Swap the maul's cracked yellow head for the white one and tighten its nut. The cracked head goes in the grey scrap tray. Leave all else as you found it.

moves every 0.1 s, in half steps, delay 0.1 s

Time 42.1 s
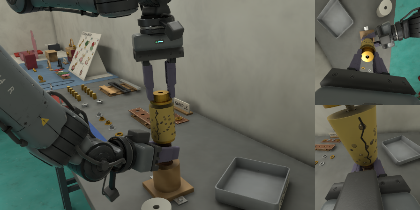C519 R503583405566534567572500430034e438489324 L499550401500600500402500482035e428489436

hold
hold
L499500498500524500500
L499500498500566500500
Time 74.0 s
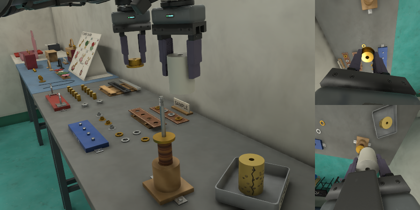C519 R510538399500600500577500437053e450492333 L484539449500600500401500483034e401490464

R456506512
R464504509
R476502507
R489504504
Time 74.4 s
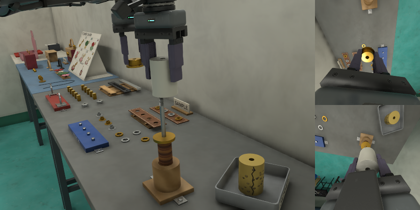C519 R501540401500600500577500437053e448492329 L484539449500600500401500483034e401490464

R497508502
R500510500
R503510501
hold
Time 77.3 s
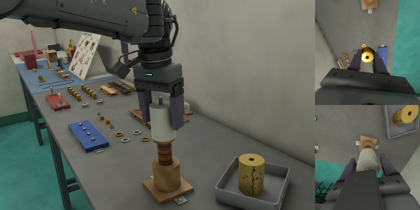C519 R500565401504600504577499436072e458491320 L484539449500600500401500483034e401490464

R497512495528502477500
R495510496528502477500
R496510498528502477500
R496510498528502477500
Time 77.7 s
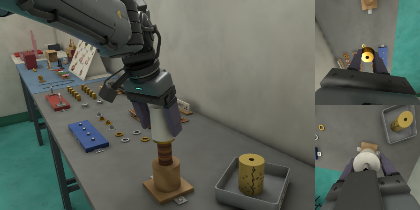C519 R499568400521595523576499435072e467487304 L484539449500600500401500483034e401490464

R497510495528502477500
R497510495527504475500 L501500497
R499514498527504475500 L507502480
R501516502527502475500 L514504460
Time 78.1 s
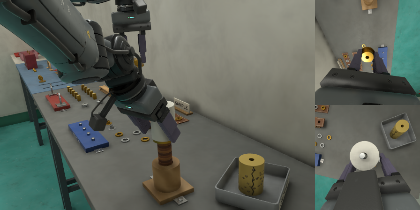C519 R498570400538583541574499433072e468484298 L484539449500600500401500483034e401490464

R506518506529502474500 L521508437
R508522509529502474500 L528512420
R509528511527502475500 L530512411
R512530514525502476500 L530512409
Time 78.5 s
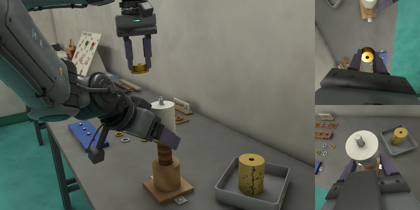C519 R499574401553563556573500432072e463486300 L488541436500600501401500483034e408491461

R513530515525502476500 L529512414
R512528514524504477500 L526510421
R510522510518502483500 L519506441
R505516509512500489500 L512504461
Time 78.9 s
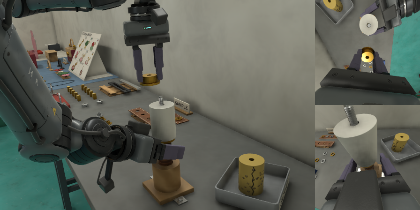C519 R502581403564541565572500430072e457490315 L494544417500600501402500483034e418491452

L508502482
hold
L500498500
hold
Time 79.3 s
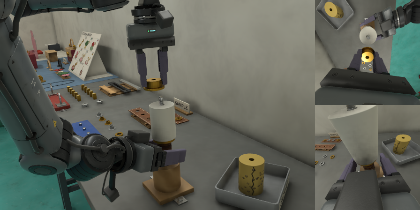C519 R503583405566534567572500430072e455492323 L496545412500600500402500483034e420491449

R500502500500500500460
R500500500500500500460
R500500500500500500460
hold
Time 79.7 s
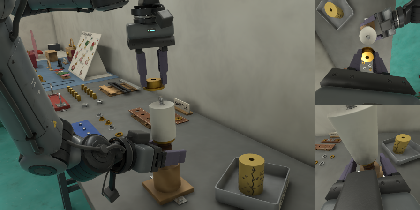C519 R503583405566534567572500430072e455492323 L496545412500600500401500483034e420491449

R500500500500500500460
hold
hold
hold
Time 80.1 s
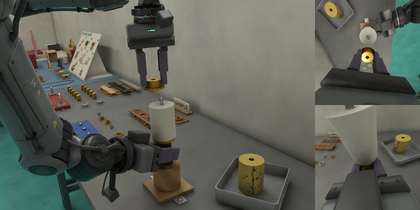C519 R503583404566534567572500430035e455492323 L496545412500600500401500483034e420491449

hold
hold
L505500485
L509500472
L514500460
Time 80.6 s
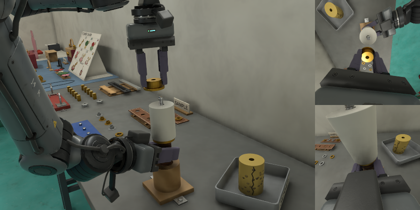C519 R503583404566534567572500430034e455492323 L496545411500600500401500483034e421491448

L513500458
L510498462
L507500475
L503504489
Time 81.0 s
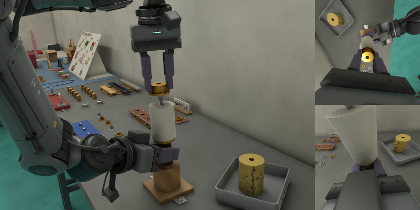C519 R503583404566534567572500430034e455492323 L499545402500600500401500483034e425491443

L501508497
L500510500
L500510500
hold
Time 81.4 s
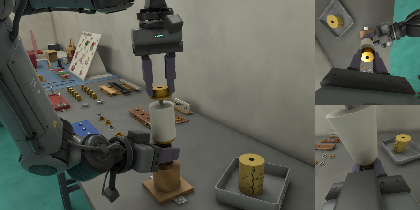C519 R503583404566534567572500430034e455492323 L499547401500600500401500483034e425491441

hold
hold
L500506500
L500512500500506500500
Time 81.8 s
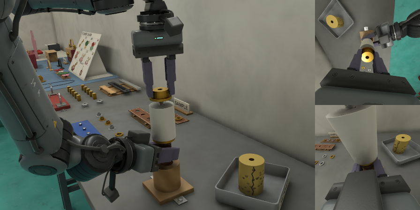C519 R503583404566534567572500430034e455492323 L499548401500600500401500483034e425491440

L500508500500546500500
L498502501500588500500
R500500500500500500500 L498500501500606500500
L498500501500608500500
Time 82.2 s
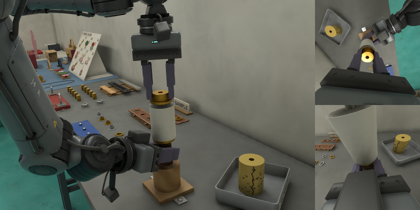C519 R503583404566535567571500430034e455492323 L499549401500600500401500517035e422491440

L498500501500608500500
L499500503500610500500
L499500503500610500500
L499500503500610500500
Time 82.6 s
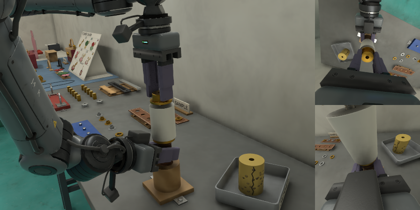C519 R503583404566534567571500430034e455492323 L499549401500600500446500584034e419492441

L499500503500610500500
L499500503500608500500
L501500502500608500500
L501500502501610502500
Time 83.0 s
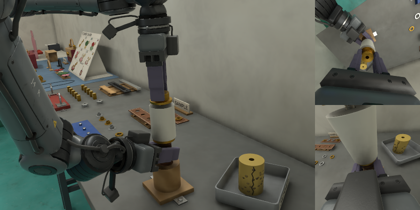C519 R503583404566534567571500430034e455492323 L499549402501600500526500596034e417492441

L501500502501610502500
L501500502500608500500
L501500502500608500500
L503500501501610502500
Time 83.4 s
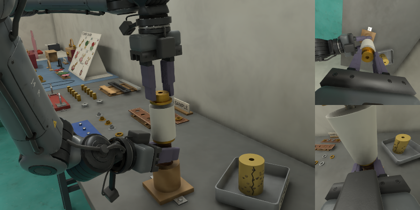C519 R503583404566534567571500430034e455492323 L499549402501600500589500545034e418492440

L503500501501610502500
L502500499500610500500
L502500499500608500500
L502500499500608500500
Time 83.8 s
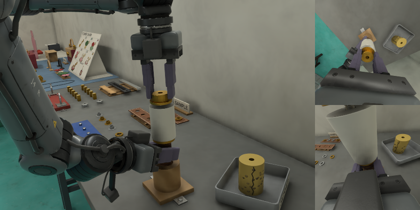C519 R503583404566534567571500430034e455492323 L500550402500600499593500464034e422491438

L502500499502608499500
L502500499502610499500
L502500499500610500500e515496498
L501500497500608500500e501500502
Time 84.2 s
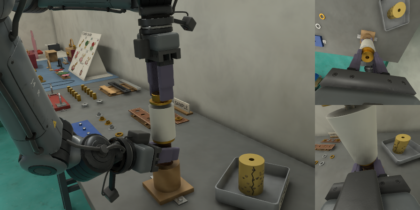C519 R502583404566534567571500430034e455492323 L500550402500600500536500407035e427490436

L499500498500608500500e499500503
L500500500500602500500e503500501
L500500500500564500500
L500500500500522500500
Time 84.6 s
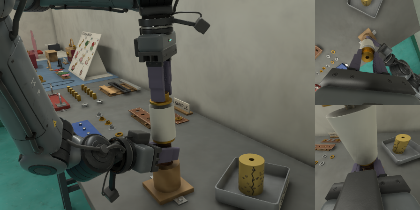C519 R503583404566534567571500430034e455491323 L500550401500600500457500410034e428489436

hold
hold
L500500500500500500511
hold
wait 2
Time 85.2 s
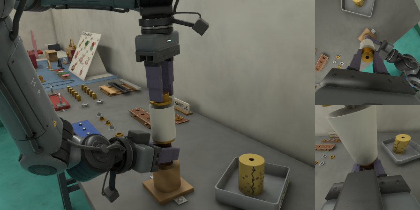C519 R503583404566534567571500430034e455491323 L500550401500600500449500414034e429489436

hold
hold
L500500500500476500500
L500500500500430500500
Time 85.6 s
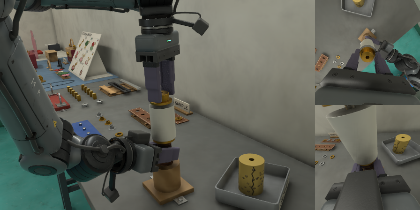C519 R503583404566534567571500430034e455491323 L500550401500600500449500414045e429489436

L498502501500400500500
L498500501502392499500
L500500500502392499500
L500500500500392500500
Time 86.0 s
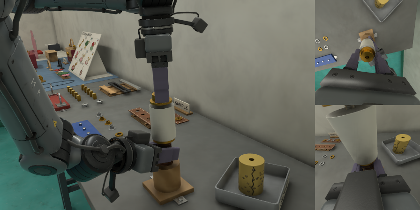C519 R503583404566534567571500430034e455491323 L500550401500600500512500401045e424490437

L500500500499390498500
L498500501500390500500
L498500501500392500500
L500500500500392500500
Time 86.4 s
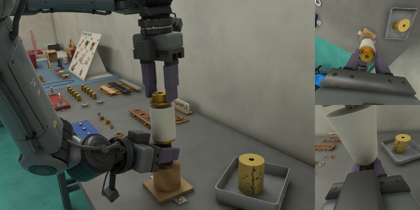C519 R503583404566534567571500430034e455491323 L500550401500600500582500443045e420491439

L500500500500392500500
L500500500502392499500
L500500500502390499500
L500500500500390500500
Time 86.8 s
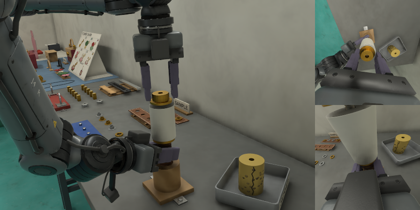C519 R503583404566534567571500430034e455491323 L500550401500600500598500522045e418491440

L500500500500392500500
L499500503500392500500
L499500503500390500500
L500500500500390500500
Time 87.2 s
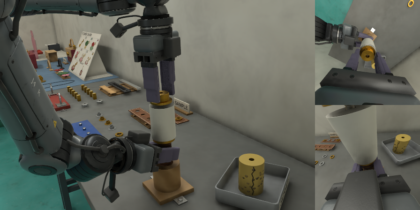C519 R503583404566534567572500430034e455491323 L500550401500600500549500587045e418491441

L500500500500392500500
L500500500500392500500
L500500500500392500500
L500500500500390500500e526496489
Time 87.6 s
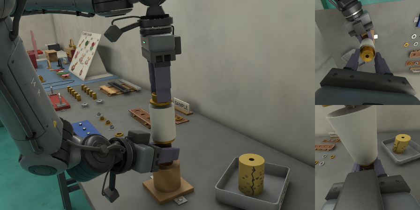C519 R503583404566534567571500430034e455491323 L499550402500600500468500595045e420491440

L500500500500390500500
L500500500500390500500
L498498501501392502500
L500500500501392502500e515496494
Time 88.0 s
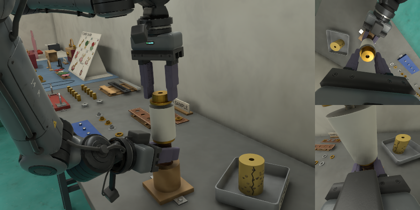C519 R503583404566534567571500430034e455492323 L499550401500600500408500540045e425490437

L500500500500416500500
L498500501500460500500
hold
hold
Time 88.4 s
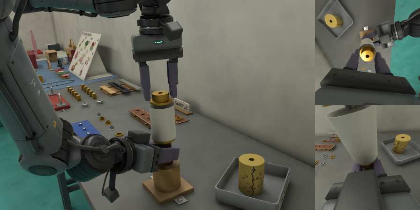C519 R503583404566534567571500430034e455492323 L499550401500600500402500482045e427490436

L501500502500500500479
hold
L500500500
hold
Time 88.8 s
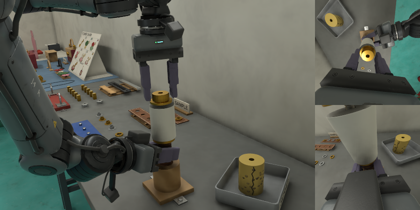C519 R503583404566534567571500430034e455492323 L499550402500600500402500481045e427490436

hold
hold
L500500500500508500500
L500500500500548500500
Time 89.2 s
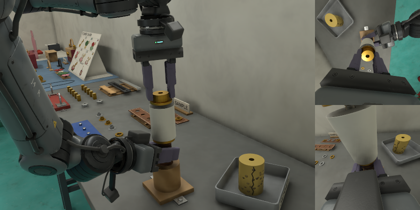C519 R503583404566534567571500430034e455492323 L499550402500600500402500482035e427490436

L500500500500588500500
L500500500500606500500
L500500500500610500500
L500500500500610500500
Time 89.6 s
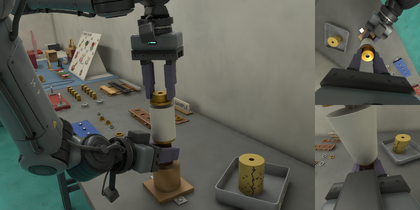C519 R503583404566534567571500430034e455492323 L499550402500600500411500546035e424491439

L500500500500608500500
L500500500500608500500
L498500501500610500500
L498500501500610500500
